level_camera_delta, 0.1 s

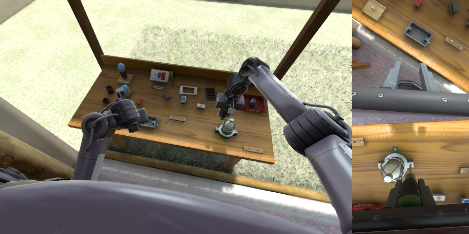R 233 662 437, 0 100 0, -99 0 14, 29. L -165 567 334, -12 91 40, 96 0 29, 34. Base. Head 11 57. Camera 841, 0 84 54, 100 0 0

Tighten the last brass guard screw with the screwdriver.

R500499500500445500471 L500500500500500500500 B500500500
